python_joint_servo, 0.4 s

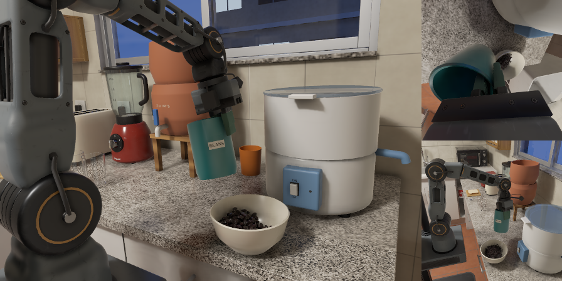R joints 7 0 111 -14 65 -11, 430 -89 203, 6 -22 -97, 15 -96 23, 11. Torso joints 445. Camera -149 -424 340, 81 53 -23, 53 -84 -5
arm.servo_j([0.129, -0.005, 1.938, -0.240, 1.132, -0.191])
arm.gripper.move(0.011)
torso.move(0.445)

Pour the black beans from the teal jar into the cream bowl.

arm.servo_j([0.096, 0.150, 1.898, -0.012, 0.949, -0.124])
arm.gripper.move(0.000)
